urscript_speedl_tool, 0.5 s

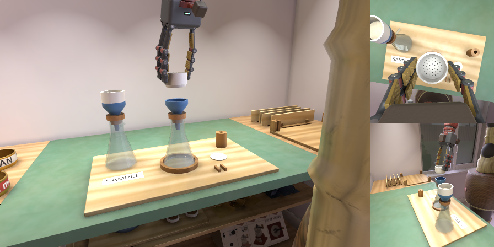R -27 20 604, -15 95 26, 85 0 52, 65. Camera 310, -1 26 96, 100 3 0

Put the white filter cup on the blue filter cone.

speedl(in_tool([-0.013, -0.001, 0.044, 0.00, 0.00, 0.00]), a=5)
rq_move(135)
